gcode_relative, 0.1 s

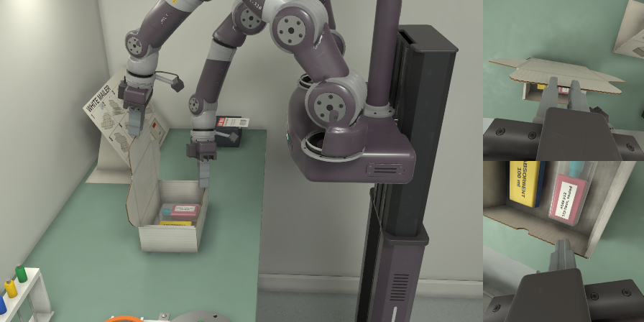R 383 -62 943, 0 35 -94, 43 -85 -31, 0. L 526 33 1159, 22 -7 -97, 1 -100 7, 19. Base. Camera 178 1079 1650, 7 -87 -48, -100 -7 -2

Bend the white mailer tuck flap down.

T1 G91 G1 X-0.3 Y0.1 Z0.0 A0.0 B0.0 C0.0 S0.5
T2 G91 G1 X-1.7 Y0.0 Z-4.0
